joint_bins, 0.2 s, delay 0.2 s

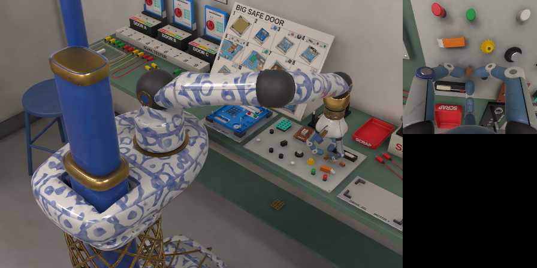R joints -100 -71 -116 93 -71 65 -62, 444 -327 15, -1 -1 -100, 39 92 -1, 23, tips 0 -20 133, 17 10 133, -16 9 132. Torso joints 524. Base. Camera -719 -900 1061, 57 54 -61, 68 -73 -2

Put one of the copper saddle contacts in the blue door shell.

128 128 128 128 128 128 128 44 128 128 128 128 128 128 128 128 128 128 128 128 128
